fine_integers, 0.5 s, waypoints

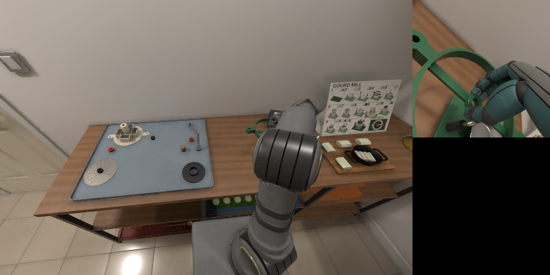R 478 -198 180, 0 -1 -100, 99 -16 0, 18, tips 13 21 105, 20 51 105, 5 51 106. Base. Head -6 47. Camera 19 150 660, 68 -7 -73, -10 -99 0
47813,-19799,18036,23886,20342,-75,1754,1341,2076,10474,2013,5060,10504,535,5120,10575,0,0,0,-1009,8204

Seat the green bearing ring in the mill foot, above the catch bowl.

48436,-29120,17583,22870,21220,-402,284,1423,3871,9977,1854,4373,10316,496,4217,10178,1,-5,0,-1033,8198
